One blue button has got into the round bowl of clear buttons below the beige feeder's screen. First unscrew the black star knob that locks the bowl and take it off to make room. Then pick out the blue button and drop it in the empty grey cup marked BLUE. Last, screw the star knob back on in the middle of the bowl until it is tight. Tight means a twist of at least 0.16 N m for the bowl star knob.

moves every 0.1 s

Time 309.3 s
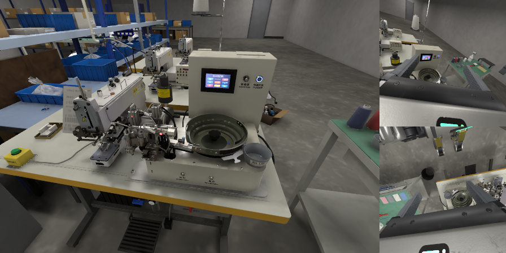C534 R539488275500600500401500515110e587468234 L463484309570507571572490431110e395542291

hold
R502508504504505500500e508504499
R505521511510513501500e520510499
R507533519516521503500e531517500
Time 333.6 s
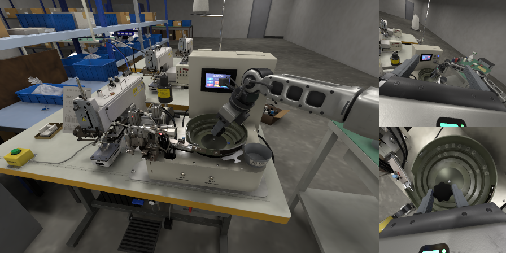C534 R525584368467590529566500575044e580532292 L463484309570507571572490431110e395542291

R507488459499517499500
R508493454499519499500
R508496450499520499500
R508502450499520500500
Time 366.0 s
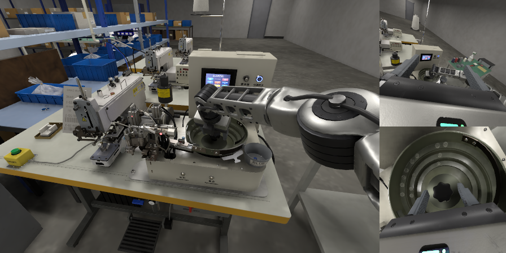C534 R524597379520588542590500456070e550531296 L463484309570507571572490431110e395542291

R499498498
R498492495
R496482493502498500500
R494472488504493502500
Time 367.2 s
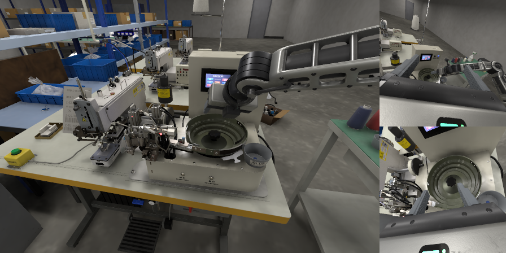C534 R522562362485572568599517504070e584502282 L463484309570507571572490431110e395542291

hold
R500501500
hold
hold
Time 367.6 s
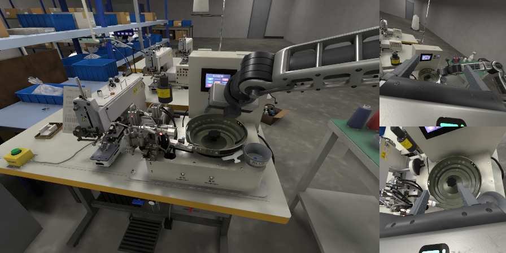C534 R522562362485572568598517504070e586502282 L463484309570507571572490431110e395542291

hold
hold
hold
hold
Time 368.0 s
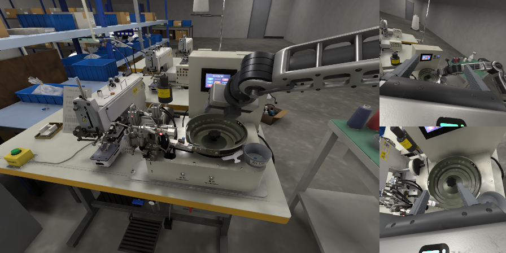C534 R522562362485572568598517504070e586502282 L463484309570507571572490431110e395542291

done
